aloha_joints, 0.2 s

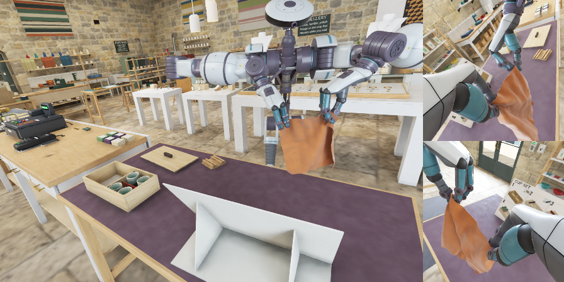R joints 119 52 -98 128 65 -59 83, 609 -47 1118, -9 31 -94, 99 13 -6, 0, tips 20 48 154, 31 60 154, 6 60 154. L joints 113 54 -86 109 106 -57 -16, 660 106 1161, -1 -6 -100, -36 93 -5, 0, tips 21 -52 153, 31 -66 155, 4 -62 155. Torso joints 503. Base. Camera 1463 -105 1421, -88 -26 -39, -24 97 -11
[1.978, 0.936, -1.508, 1.900, 1.846, -0.996, -0.273, 0.00, 0.021, -0.052, 0.153, 0.031, -0.066, 0.155, 0.004, -0.062, 0.155, 2.076, 0.911, -1.713, 2.229, 1.132, -1.038, 1.456, 0.00, 0.020, 0.048, 0.154, 0.031, 0.060, 0.154, 0.006, 0.060, 0.154, 0.503, 0.000, 0.000, 0.000]

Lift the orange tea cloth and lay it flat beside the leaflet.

[2.008, 1.004, -1.556, 1.955, 1.756, -0.960, -0.128, 0.00, 0.024, -0.081, 0.141, 0.029, -0.048, 0.147, 0.006, -0.052, 0.149, 2.122, 0.803, -1.730, 2.243, 1.088, -1.174, 1.599, 0.00, 0.025, 0.079, 0.141, 0.028, 0.043, 0.146, 0.007, 0.052, 0.150, 0.502, 0.000, 0.000, 0.000]
